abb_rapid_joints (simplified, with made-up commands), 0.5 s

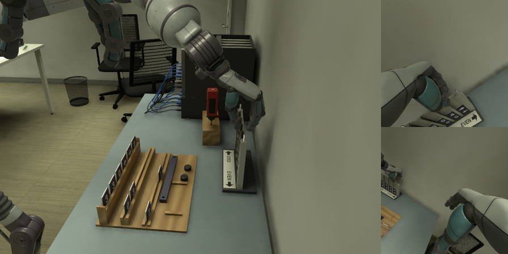R joints 16 124 23 119 102 -58 45, 606 -339 1339, 0 0 -100, 100 0 0, 119, tips 21 -14 152, 30 130 154, 6 130 155. L joints 126 29 -122 85 64 -45 70, 901 100 1010, 6 0 -100, -100 6 -6, 15, tips 21 -40 153, 30 -75 154, 5 -76 155. Torso joints 489. Base. Camera 808 -720 1433, -7 88 -47, 100 8 0
T_ROB_R: MoveAbsJ [15.7,123.9,23.4,119.1,101.5,-57.8,44.9], v10, fine, tool0;
T_ROB_R: g_MoveTo 119.0;
T_ROB_R: Set_thumb [21.3,-13.6,151.9];
T_ROB_R: Set_index [29.9,129.6,153.6];
T_ROB_R: Set_middle [5.8,130.3,154.5];
T_ROB_L: MoveAbsJ [126.4,29.1,-121.9,85.4,64.5,-44.9,69.9], v10, fine, tool0;
T_ROB_L: g_MoveTo 14.6;
T_ROB_L: Set_thumb [20.9,-40.5,153.4];
T_ROB_L: Set_index [30.1,-75.2,154.5];
T_ROB_L: Set_middle [5.5,-75.7,154.9];
Set_torso [489.4];
Set_base [0.0,0.0,0.0];

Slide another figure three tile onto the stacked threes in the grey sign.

T_ROB_R: MoveAbsJ [15.8,123.9,23.4,119.0,101.5,-57.8,44.8], v10, fine, tool0;
T_ROB_R: Set_thumb [21.2,-13.5,151.9];
T_ROB_L: MoveAbsJ [128.9,32.6,-122.5,89.7,72.9,-36.1,49.3], v80, fine, tool0;
T_ROB_L: g_MoveTo 14.7;
T_ROB_L: Set_index [30.0,-75.9,154.6];
T_ROB_L: Set_middle [5.5,-76.4,155.0];
Set_base [0.1,0.0,0.0];
